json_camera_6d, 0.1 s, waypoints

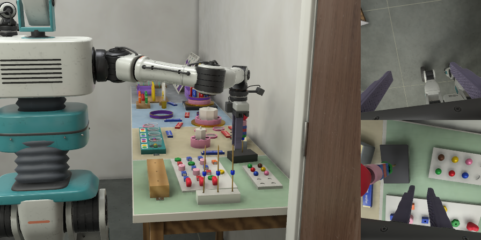R 209 88 1564, 0 97 24, 12 24 -96, 28. L -655 -163 1653, 0 97 24, 99 -3 13, 128. Base. Camera 556, 0 -97 -24
{"right": {"position": [0.209, 0.088, 1.564], "rotation": [0.993, -0.025, 0.117, 0.119, 0.244, -0.963], "gripper": 0.028}, "left": {"position": [-0.655, -0.163, 1.653], "rotation": [-0.134, -0.241, 0.961, 0.991, -0.034, 0.129], "gripper": 0.128}, "base": [0.000, 0.000, 0.000]}

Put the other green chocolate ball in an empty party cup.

{"right": {"position": [0.243, 0.107, 1.539], "rotation": [0.993, -0.031, 0.111, 0.115, 0.245, -0.963], "gripper": 0.028}, "left": {"position": [-0.655, -0.163, 1.653], "rotation": [-0.134, -0.241, 0.961, 0.991, -0.033, 0.129], "gripper": 0.128}, "base": [0.000, 0.000, 0.000]}
